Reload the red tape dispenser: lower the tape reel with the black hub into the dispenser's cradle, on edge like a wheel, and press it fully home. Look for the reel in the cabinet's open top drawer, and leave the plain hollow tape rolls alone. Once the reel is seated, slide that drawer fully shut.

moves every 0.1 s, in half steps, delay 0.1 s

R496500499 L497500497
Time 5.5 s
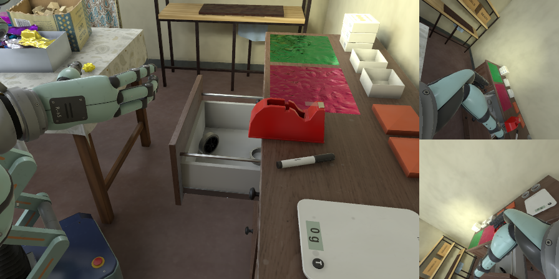C537 R465552365510511599599506489096t515488623i521606624m504606625r487607622e396620320 L402540499581519444452468419096t515512623i521394624m504394625r487393622e306585536

L497498497
R499498498i501500500r500489501
Ri502500500m501500500r500458494
Ri502500500m502500500r502437467 L498498499
Rm502500500r503451448
Rr502480459
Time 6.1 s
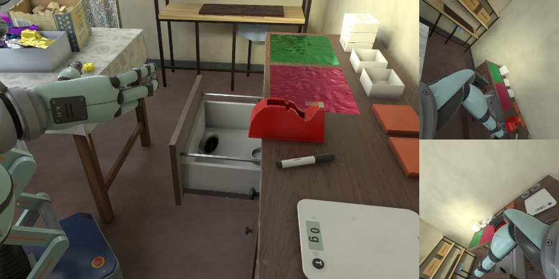C537 R465552365510511599599507489096t515488623i523605624m505606625r489549601e397620320 L402540499581519444451468419096t515512623i521394624m504394625r487393622e306585536

Rr501497481
Rr500499493
Ri500498501r500500495
R502504509498500501500t500504501i500493501m500496500r500501496
R509514529493500504500t500507501i500490501m500493500
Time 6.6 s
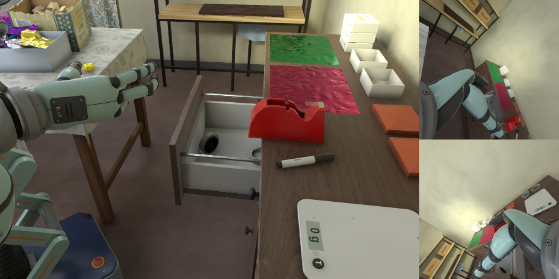C537 R466552365510511599599507489096t515488623i523604625m506606625r490540567e397620320 L402540499581519444451468419096t515512623i521394624m504394625r487393622e306585536

R518524555485500508500t500509501i501489500m500490500
R525534573480498511500t500510500i501490500m500490500
R530538585478498513500t500510500i500490500m500489500
R533540592475500514500t500511500i500490500m500489500
R532542594475500514500t500511500i500496500m500489500
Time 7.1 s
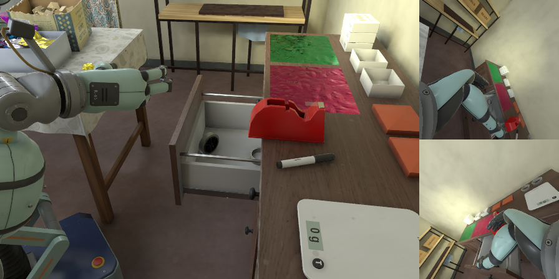C537 R472561382507528596598514489070t515503624i524586626m506590625r490540566e401616317 L402540499581519444452468419096t515512623i521394624m504394625r487393622e306585536

R532542594475498514500t500506500i500496500m500495500
R534542594475498514500t500504500i500497500m500495500
R534542596475500514500t500503500i500498500m500498500
R534544596475500514500t501516498i499493499m500492498r500500498e597442541
R534542596473500513500t500502500i500499500m500499500r500499500e595454568
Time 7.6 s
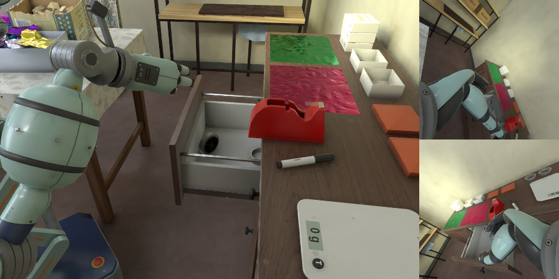C537 R481574407501549587596524485052t515513624i524580626m506581625r490540566e420603315 L402540499581519444452468419096t515512623i521394624m504394625r487393622e306585536

R534542596473498513500r500500501e588470593
R534542596475498514500r500500501
R535542597475500514500
R535540599475500514500
R532542600473498513500
